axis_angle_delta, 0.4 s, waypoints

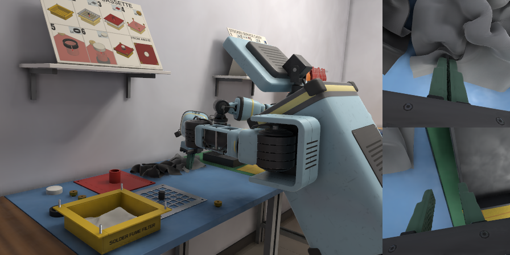R 598 -204 84, 0 -1 -100, 0 -100 1, 34. L 647 -47 18, 14 0 -99, 1 -100 0, 2. Base. Camera -293 997 410, 66 -74 -15, -74 -67 4

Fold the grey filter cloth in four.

right position: 0.0 0.0 0.0; rotation: 0.97 -0.17 -0.15 0.5
left position: -0.6 0.6 1.9; rotation: -0.84 -0.01 -0.54 0.3; gripper: 0.0
base: 0.0 0.0 0.0
